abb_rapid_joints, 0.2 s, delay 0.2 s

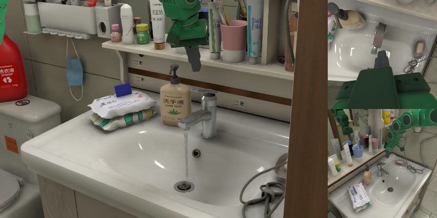R joints 12 11 -1 19 4 18 -33, 751 -123 1037, 29 -4 -96, 35 -93 14, 0. Camera -222 -744 1416, 73 55 -40, 59 -81 -4
MoveAbsJ [11.9,10.5,-1.4,19.4,3.7,18.1,-33.3], vmax, fine, tool0;
g_MoveTo 0.0;

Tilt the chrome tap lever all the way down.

MoveAbsJ [14.2,11.1,-4.9,19.8,10.6,15.8,-7.7], vmax, fine, tool0;
g_MoveTo 0.2;
